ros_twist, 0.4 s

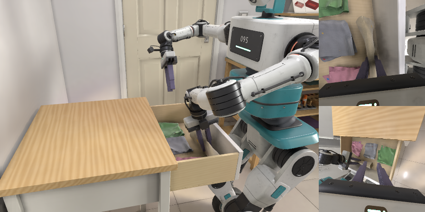R 345 -259 880, 0 53 -85, 0 -85 -53, 39. L 247 -11 688, -28 0 -96, -96 -1 28, 21. Base. Camera 636 778 1270, -20 -89 -41, -98 22 0

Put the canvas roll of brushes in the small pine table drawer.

right_twist: {linear: {x: 0.000, y: 0.000, z: 0.000}, angular: {x: 0.00, y: 0.00, z: 0.00}}
right_gripper: {position: 0.039}
left_twist: {linear: {x: -0.001, y: 0.000, z: -0.001}, angular: {x: 0.00, y: 0.00, z: 0.00}}
left_gripper: {position: 0.036}
cmd_vel: {linear: {x: 0.000, y: 0.000}, angular: {z: 0.000}}
